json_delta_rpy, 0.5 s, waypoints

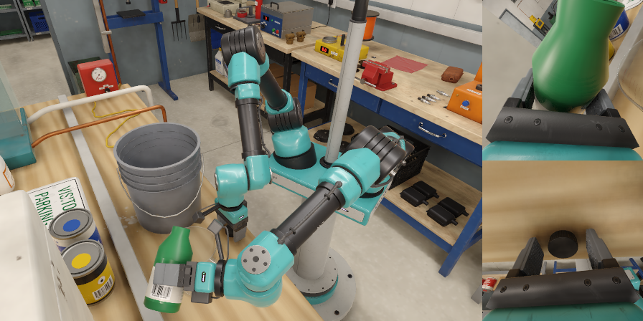R 572 -53 19, 0 0 -100, -25 -97 0, 68. L 865 22 194, 49 -87 -8, -52 -22 -82, 71. Camera 1095 386 783, -64 -49 -60, -61 80 0

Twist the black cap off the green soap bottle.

{"right": {"position": {"x": 0.0, "y": 0.0, "z": 33.3}, "rotation": {"roll": 0.3, "pitch": -0.1, "yaw": 0.8}, "grip": 0.69}, "left": {"position": {"x": 5.5, "y": 2.2, "z": -7.3}, "rotation": {"roll": 4.0, "pitch": -8.9, "yaw": -0.3}, "grip": 0.65}}
